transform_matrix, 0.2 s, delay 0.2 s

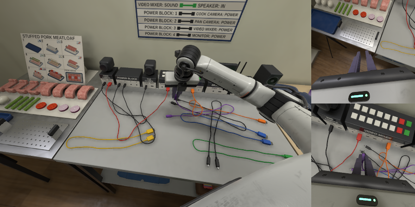R 547 -297 94, 36 -14 -92, -35 -94 0, 11. L 452 360 166, 50 0 -87, 0 -100 0, 20. Base. Head -22 45. Camera 146 -29 504, 66 -26 -71, -37 -93 0
right matrix: 0.863 -0.354 0.360 0.547 -0.326 -0.935 -0.138 -0.297 0.386 0.001 -0.923 0.094; gripper: 0.011
left matrix: 0.866 -0.003 0.500 0.452 -0.004 -1.000 0.000 0.360 0.500 -0.002 -0.866 0.166; gripper: 0.020
base: 0.000 0.000 0.000
head: -0.377 0.784

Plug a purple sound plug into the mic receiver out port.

right matrix: 0.808 -0.482 0.339 0.514 -0.446 -0.876 -0.184 -0.379 0.386 -0.002 -0.922 0.104; gripper: 0.000
left matrix: 0.866 -0.004 0.501 0.452 -0.004 -1.000 0.000 0.359 0.501 -0.002 -0.866 0.166
head: -0.375 0.784
